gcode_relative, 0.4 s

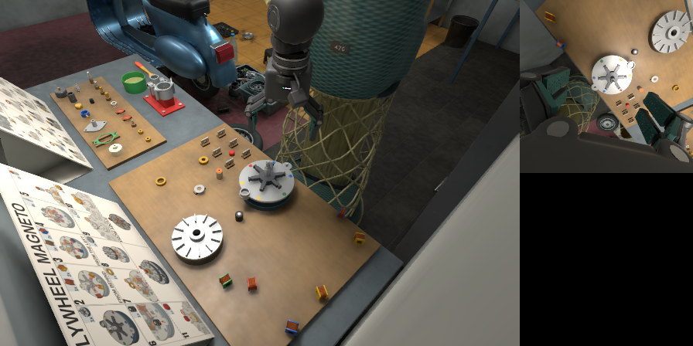R 645 21 241, 0 0 -100, 35 -94 0, 112. Base. Camera 1115 207 655, -60 -30 -74, -48 88 3

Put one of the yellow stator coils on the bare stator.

G91 G1 X1.8 Y3.6 Z-16.4 A-0.1 B0.2 C2.1 S111.9
